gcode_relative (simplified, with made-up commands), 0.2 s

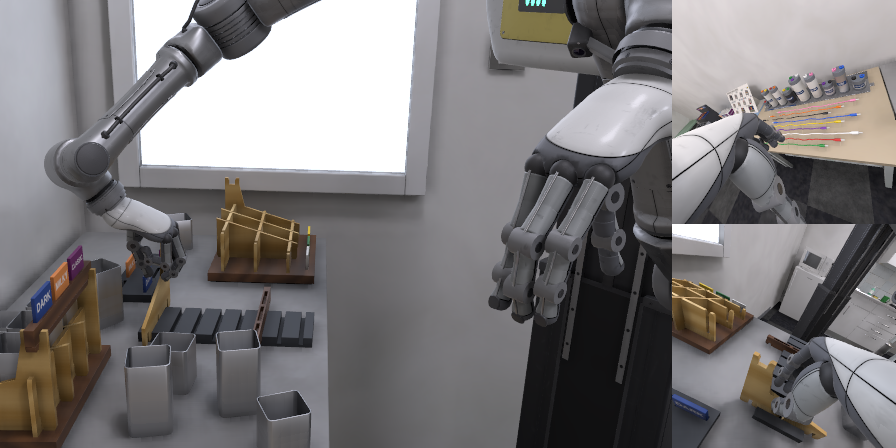R 370 -590 98, -13 -15 -98, -75 67 0, 15, tips 16 35 134, 26 66 136, 7 66 135, -11 44 71. L 444 199 372, 0 0 -100, -100 0 0, 104, tips 9 10 133, 25 -112 135, 6 -113 135, -11 -113 131. Base. Camera 883 438 560, -63 -71 -31, -75 66 4

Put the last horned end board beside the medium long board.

T1 G91 G1 X0.0 Y0.0 Z-17.1 A0.0 B0.0 C0.0 S14.2
T1 M100 (thumb) -0.2 1.5 0.0
T1 M100 (index) 0.0 -1.4 -0.1
